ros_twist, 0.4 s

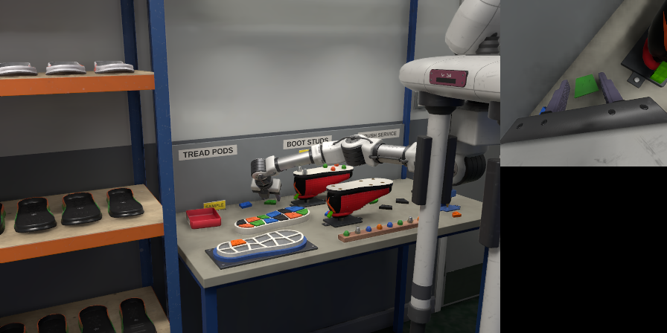R 870 410 28, 64 -32 -70, -45 -89 -1, 54. Base. Camera -907 768 597, 96 -15 -23, -16 -99 -2

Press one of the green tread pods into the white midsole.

twist: {linear: {x: 0.002, y: -0.002, z: -0.009}, angular: {x: 0.00, y: 0.00, z: 0.00}}
gripper: {position: 0.054}
cmd_vel: {linear: {x: 0.000, y: 0.000}, angular: {z: 0.000}}
